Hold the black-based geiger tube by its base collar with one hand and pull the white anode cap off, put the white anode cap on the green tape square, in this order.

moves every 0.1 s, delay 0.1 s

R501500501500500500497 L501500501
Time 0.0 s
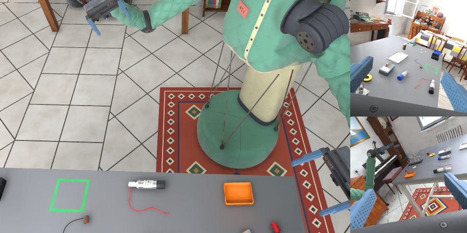C556 R447661453550507414415525453110e462751573 L574657305405507470469495595110e695747370

R500501495500499502500 L497500503500500499500
R499501486501498504491 L490501506500501497493
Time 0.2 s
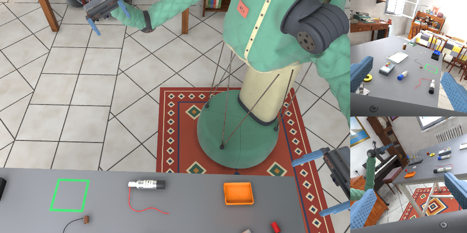C556 R447661453550507414415525453109e462751573 L574657305405507470469495595110e695747370

R498502475503497506500 L482503509500501495500
R498503467504496509493 L478505511500501493495
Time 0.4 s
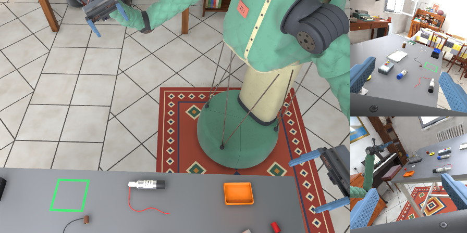C556 R447661449551510415415523452101e460750570 L571658306405510471470496595103e696745368

R498504459504494511500 L472507514501502491500
R498505452505493513493 L468508515501503490494
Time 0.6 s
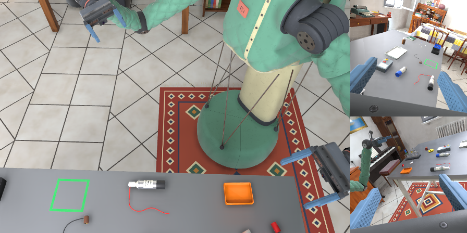C556 R446662441553516417416518449094e456747565 L566659308405515471471497596098e696742365

R497506448505492514500e475476451 L466510516501503489500
R497506449505491514492e478475450 L467511517501502489494
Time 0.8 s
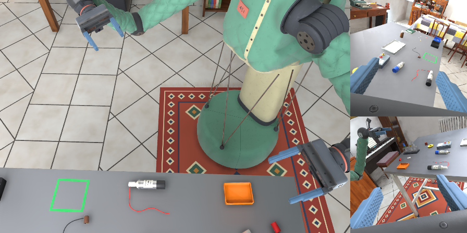C556 R446663430556524421417512445087e450742556 L559661311406522474473498596092e697736359

R497508448505491513500e480473449 L466513517501503489500
R496509447505491513493e482471451 L466514517500503489494
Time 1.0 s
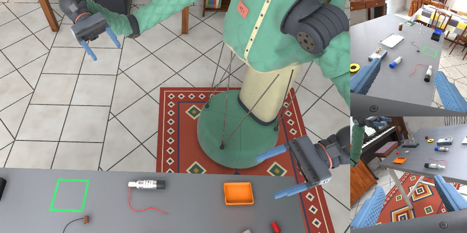C556 R445665419559532426421506440079e446737546 L552664315408530475474500597086e697728353

R497510448505491513500e486472450 L467516516500503489500
R498510448505490513493e489471449 L466516516501503489494
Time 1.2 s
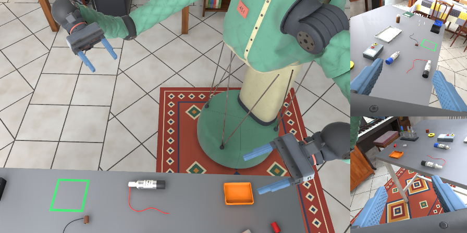C556 R444667408561540431425502434072e442731536 L545667317410537477476502597080e696720347

R498512448505490513500e491471449 L466518515502504489500
R498513449505489513492e494471450 L468519515501504489495
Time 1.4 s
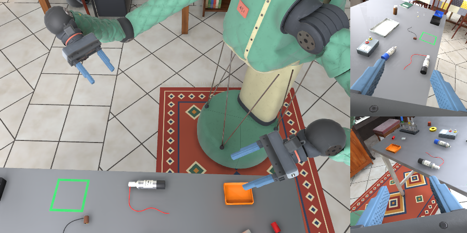C556 R444669397562548437430498429065e440725525 L537670320413544480478502598074e695709340

R498514451504489512500 L470520514501504490500
R499513455504490510500 L472519513501503491500e487428473
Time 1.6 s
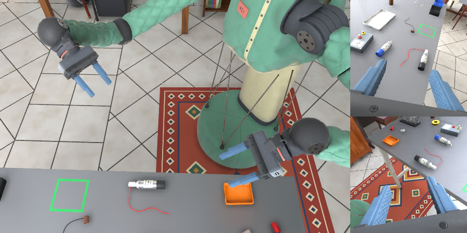C556 R444672386562555445437494423057e439719515 L530675323416552482481503598069e694697333

R500513462504492509493 L476517511501503492494e486428478
R500509472503494507500 L483512509500502494500e489432484
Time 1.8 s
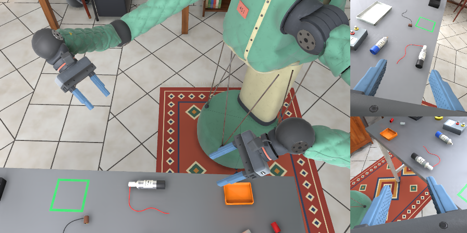C556 R443674377562561451443492418050e438714505 L525679325419557484483503599063e691683328

R500507483501496505500 L491509505500502496500e495437491
R500507487501496503500 L494508504501501497500e495429496
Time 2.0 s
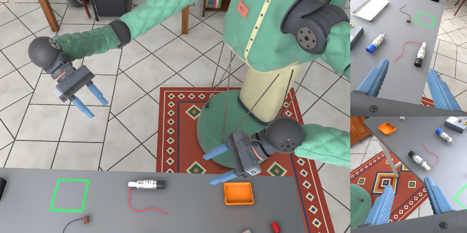C556 R443676371561565455447492416050e439709499 L521681326421560485485504599063e689669324

R500504488501497503500 L494505503501501497500e491414499
R501506488501497503500 L493505503500501497500e486414501
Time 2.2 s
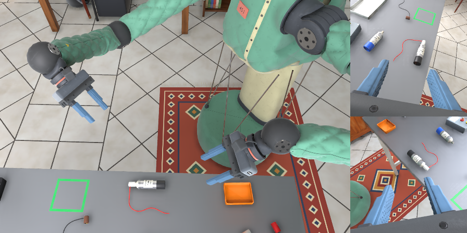C556 R443677368562566457449491414050e439708496 L520683327423562486485503599063e688656323

R501507487501497503500 L493508505500501497500e481435501
R501506484501495503493 L491509505500502496494e476449499
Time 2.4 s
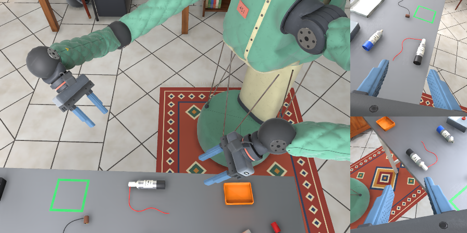C556 R444679365561568459451491413050e440706493 L518684327424564487486504599063e686639323

R502511477502493505500 L487513506501503495500e468451497
R503517469503491507500 L482518508501503493500
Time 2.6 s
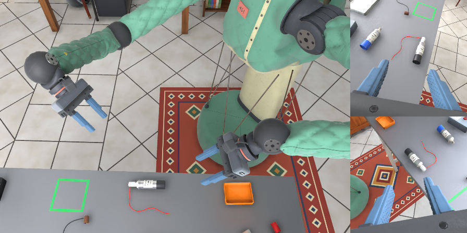C556 R444680362561569462455491411043e440704490 L516686328426566488488504599063e682629323

R504521464504490508493 L479523508501503492490
R507526462505488508500 L477527508501504491500
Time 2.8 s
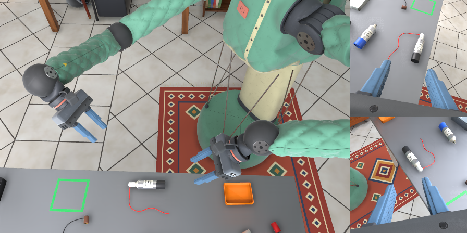C556 R445684354560573468462491408036e442700483 L512691329429570490490504599052e673618323

R510531461505487508500 L476530508502504490500
R512535464504487508500 L477530508502504490500
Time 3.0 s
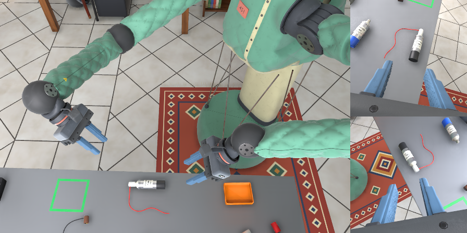C556 R446690346558578477471493404036e445695474 L507697330434575493493503600052e662609322

R513536473504488508500 L481528507501504491500
R516534481504489507500 L484525506501503492500
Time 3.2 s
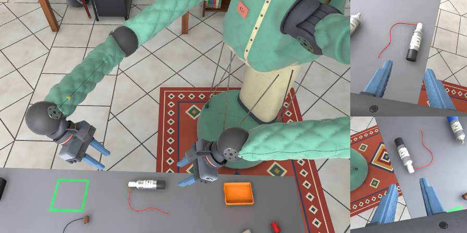C556 R449698338556581484481494402036e450690465 L502703332439579496496502600052e649603321

R515532488504490506500 L487523504501503493500
R514528493503491504500e513495484 L489520503501503494500
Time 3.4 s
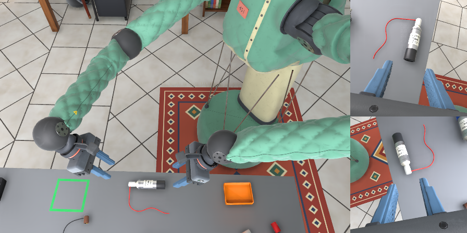C556 R452705335554584491489497401036e454688459 L499708333444583498498501600052e640599321

R512522497502493503500e507494490 L492516502501502495500
R509517501501495503500 L494512502500501496500
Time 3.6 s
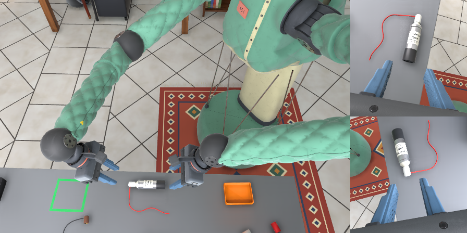C556 R455711333552585496495499400036e457687456 L497713333447585500500500600052e633598320

R506511502501497502500 L496507502500501498500
hold
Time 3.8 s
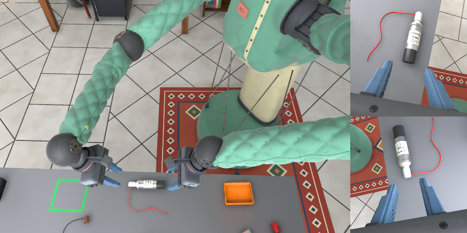C556 R456714333550587499498499400036e457687455 L495715333450586500501500600052e628598320

hold
hold
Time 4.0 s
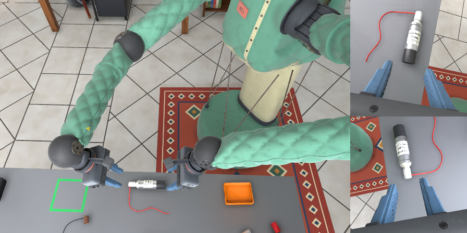C556 R457715333550587499499500400036e457687455 L495715333450586501501500600052e627598320

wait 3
L501500502
R501500503
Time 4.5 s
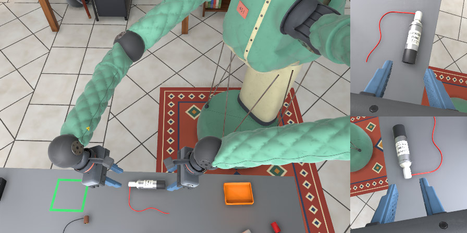C556 R457714333550587499499500400036e457687455 L495715333450586501501500600052e628598320

hold
L500499502
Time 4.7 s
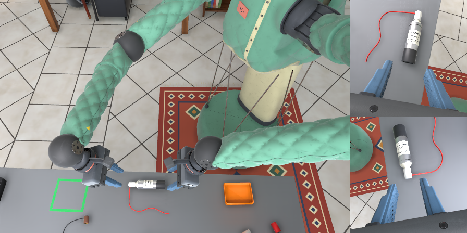C556 R457715334550587499499500400036e457687455 L495715333450586501501500600052e628598320

R500499501
R501500501 L500501502
R503504502 L496508502
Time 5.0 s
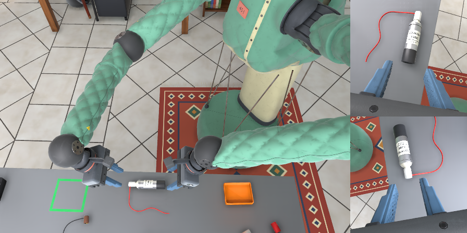C556 R457715334550587499499500400036e457688456 L495715333450586501501500600052e628598320

R506509503 L491517502
R508514503 L487523502500501499500
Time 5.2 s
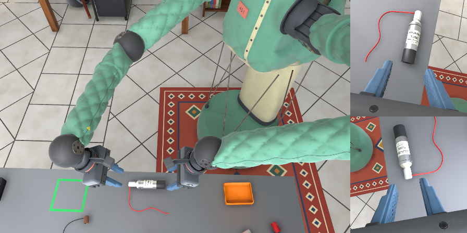C556 R457715334550587499499500400036e457688456 L495716333450586501501500600052e626598320

R509517502500501500500 L487524502
R510517502 L489520502
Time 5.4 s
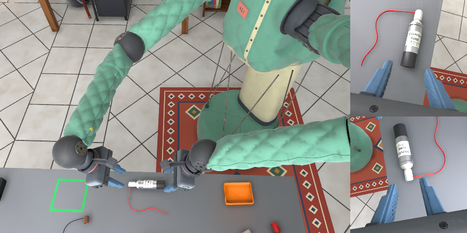C556 R459718334550587499499500400036e457690456 L492721333450587501502500600052e621599319

R510516502 L491517502
R509512501 L493512502
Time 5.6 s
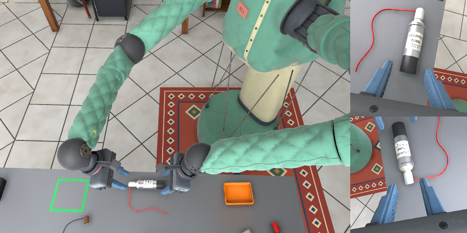C556 R461722334550587499498500400036e457693457 L489726333451587501502500600052e616601319

R507511501 L495509502500500501492
R507510501 L497505502
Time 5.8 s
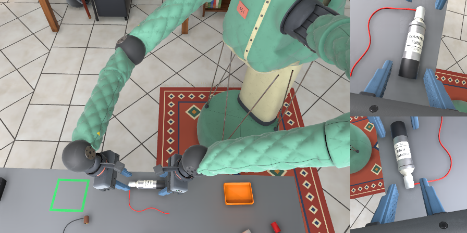C556 R462725334550587499498500400036e457695458 L488729333451587501502500600052e612602319

R506509501
R505507501 L500499501499500500492
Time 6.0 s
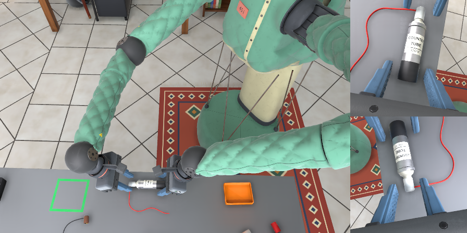C556 R464727334550587499498500400036e458696458 L487730334450587501502500600046e611603318

R503504501 L501499501
R502502502 L501500501500500500492
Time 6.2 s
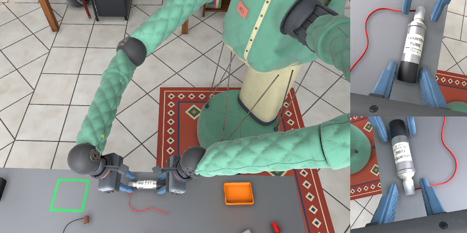C556 R465728334550587499498500400036e458697458 L487730334450587501502500600038e611602318

hold
L500500501500500500492
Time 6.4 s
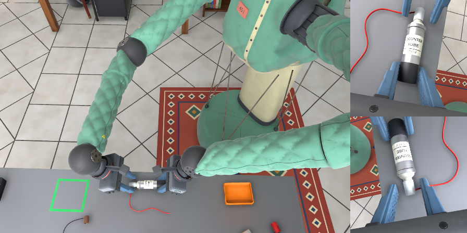C556 R465729334550587499498500400036e458698458 L487730334450587501502500600030e611602318

R500500501500501500492
L500499502500500500492
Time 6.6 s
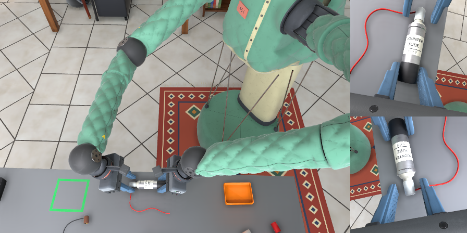C556 R465729334550587499498500400036e458698458 L487730333450587501502500600029e611603318

hold
R501499502500500500492
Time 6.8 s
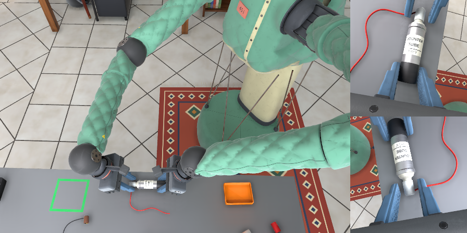C556 R465729334550587498497500400028e458698458 L487730334450587502503500600029e611602318

hold
R500499502500499500492
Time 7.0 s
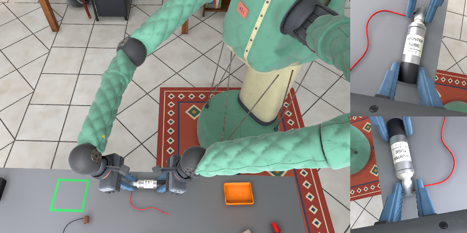C556 R465729334550587498497500400021e458698458 L487730334450587502503500600029e611603318

hold
R500500501500500500493
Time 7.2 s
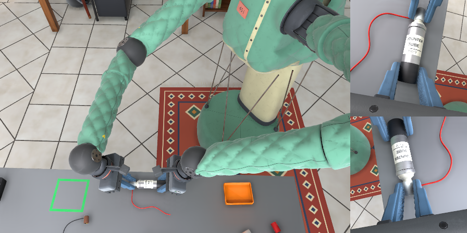C556 R465729334550587499497500400016e458698458 L487730334450586502503500600029e611603318

hold
hold
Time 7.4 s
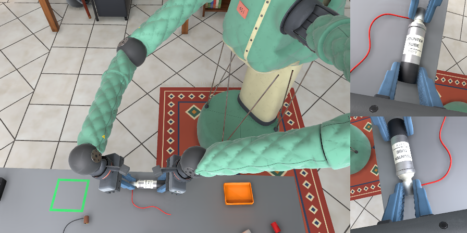C556 R465729334550587499497500400015e458698458 L487730334450587502503500600029e611603318

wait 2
R498499502
R496499502
R494499502
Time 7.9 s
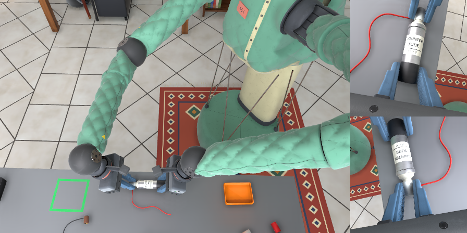C556 R465729334550586499497500400015e458698458 L487730334450587502503500600029e611602318

R492500502
R491499502
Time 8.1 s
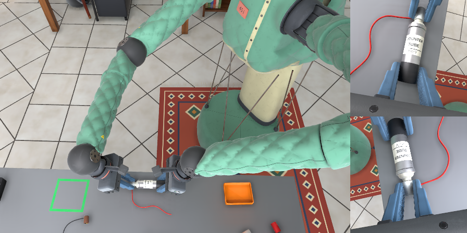C556 R464729334551586499497500400015e458697458 L486730334450586502503500600029e611603318

R491499502
R494498501
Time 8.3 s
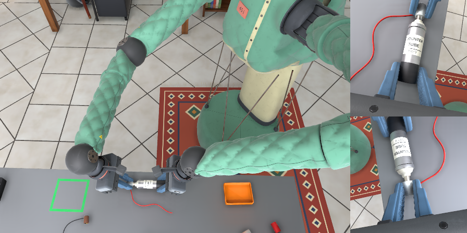C556 R462729334550586499497500400015e458697458 L487730334450587502503500600029e611603318

R496498501
R497496501
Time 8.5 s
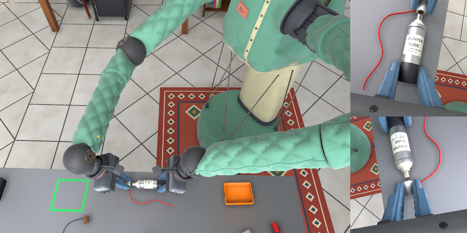C556 R461729334550587499497500400015e458696458 L487730334450587501502500600029e611602318

R498494502
R499495502
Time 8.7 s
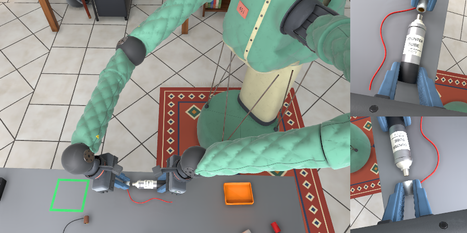C556 R460728334550587499497500400015e458695458 L487730334450587501502500600029e611602318

hold
hold
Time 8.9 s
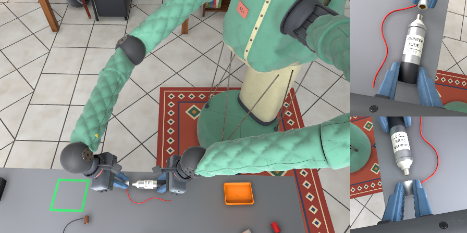C556 R460727334550587499497500400015e457695458 L487730334450587501502500600029e611602318

hold
R499495501499503500500
R497490500499507500500
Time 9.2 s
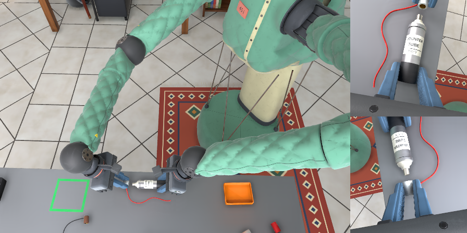C556 R460727334550587499497500400015e457695458 L487730334450587501502500600029e611602318

R494486499500510500500
R491484498500512500500
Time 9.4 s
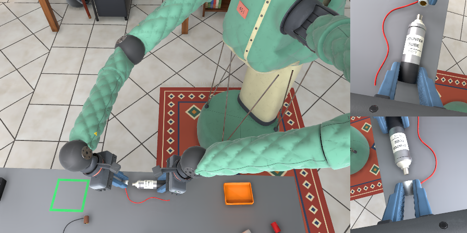C556 R459725334550587496493500400015e456695459 L487730334450587501502500600029e611602318

R484484498500515500500
R478484497499518500500
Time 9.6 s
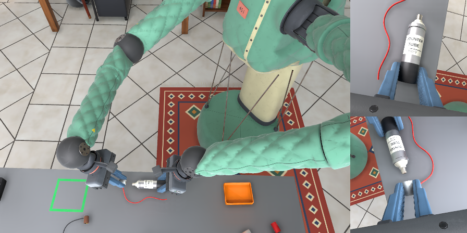C556 R457722333549587492485500401015e455694460 L487730334450587501502500600029e611602318

R475487496499518500500e496497504
R473489496499519500500e496497502
